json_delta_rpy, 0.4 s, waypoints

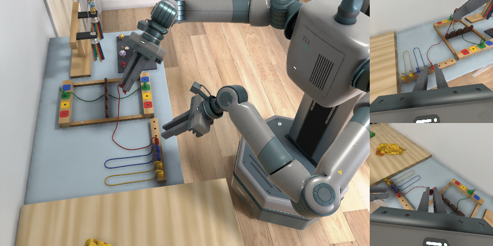R 733 -238 929, 72 23 -66, 30 -95 0, 12. L 681 -56 853, 59 -44 -68, -59 -81 0, 21. Base. Camera 981 554 1723, -33 -54 -77, -86 51 1

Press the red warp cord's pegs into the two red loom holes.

{"right": {"position": {"x": 11.6, "y": -36.9, "z": 6.4}, "rotation": {"roll": 0.0, "pitch": -0.1, "yaw": -3.9}, "grip": 0.00}, "left": {"position": {"x": 24.9, "y": -22.3, "z": -53.1}, "rotation": {"roll": -0.2, "pitch": -0.1, "yaw": -0.1}}}
